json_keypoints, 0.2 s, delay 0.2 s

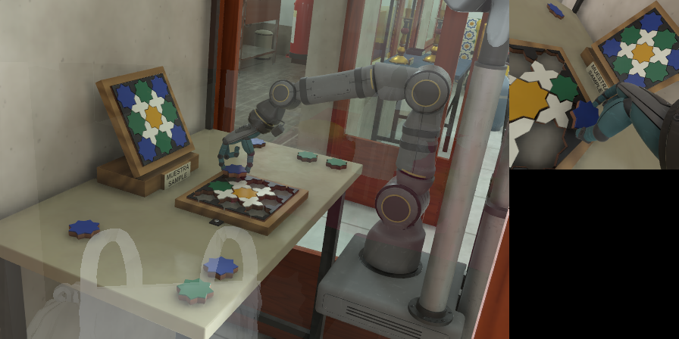R 452 85 50, 0 0 -100, 92 38 0, 31, tips 13 8 104, 13 65 105, 5 37 53. Base. Camera -100 1164 533, 39 -84 -37, -89 -45 8
{"arm": {"points": [451.5, 84.2, 169.9, 428.1, 74.9, 49.8, 475.0, 94.1, 49.9], "thumb": [12.8, 7.8, 104.2], "index": [12.6, 64.9, 105.2], "middle": [5.4, 37.2, 53.5]}, "base": [0.0, 0.0, 0.000]}

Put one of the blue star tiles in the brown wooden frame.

{"arm": {"points": [450.1, 87.6, 167.4, 433.8, 81.1, 47.4, 466.9, 94.6, 47.5], "thumb": [13.1, 16.1, 103.6], "index": [13.9, 56.5, 104.3], "middle": [5.4, 36.8, 53.7]}}
